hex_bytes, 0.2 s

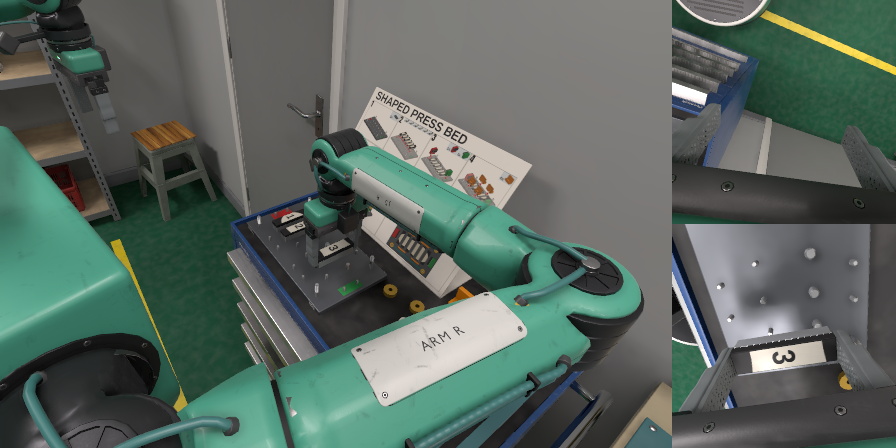R 20 510 529, -1 100 -2, 81 2 59, 85. L -428 318 666, 0 100 0, -73 0 69, 110. Base. Camera 593, 3 64 76, 100 -5 0

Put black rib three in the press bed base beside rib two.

A6E836820800800800524800800800800800800000800800800
